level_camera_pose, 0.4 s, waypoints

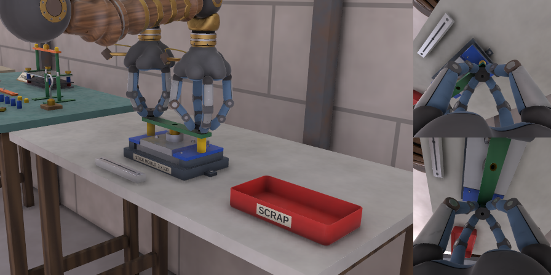R -6 270 1098, 0 100 0, 98 0 20, 30, tips 0 -25 178, 25 0 178, 0 25 179, -25 0 178. L -142 270 1238, 0 100 0, -76 1 65, 29, tips 0 25 178, 24 0 178, 0 -24 178, -25 -1 179. Camera 392, 1 27 96, 100 -2 0
R499568524500600500598500520030t500500500i500500500m500500500r500500500 L464567560500600500424501565029t500500500i500500500m500500500r500500500

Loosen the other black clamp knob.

R498568524501600500555500583016t500513493i480499489m500479488r519500489 L464567560500600500400500493015t500487493i482500490m499518490r520501489
